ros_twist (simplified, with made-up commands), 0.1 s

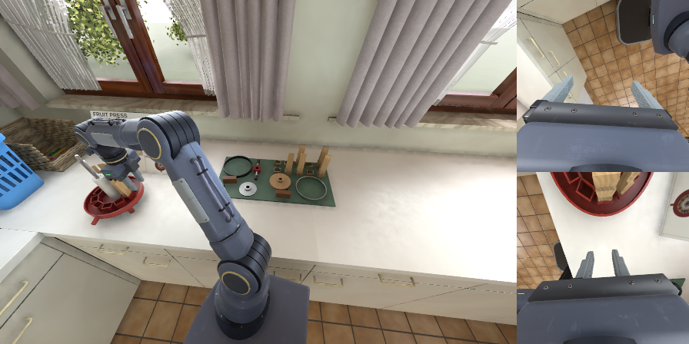R 549 -354 166, 0 0 -100, 18 -98 0, 33. L 451 162 384, -1 0 -100, -97 26 1, 110. Base. Head -74 46. Camera -4 -78 663, 19 -67 -72, -96 -28 0

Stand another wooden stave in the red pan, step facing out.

right_twist: {linear: {x: -0.063, y: -0.056, z: -0.001}, angular: {x: 0.00, y: 0.02, z: -0.09}}
right_gripper: {position: 0.042}
left_twist: {linear: {x: 0.000, y: 0.000, z: 0.000}, angular: {x: 0.00, y: 0.00, z: 0.00}}
left_gripper: {position: 0.110}
cmd_vel: {linear: {x: 0.000, y: 0.000}, angular: {z: 0.00}}
head: {pan: 0.00, tilt: 0.00}
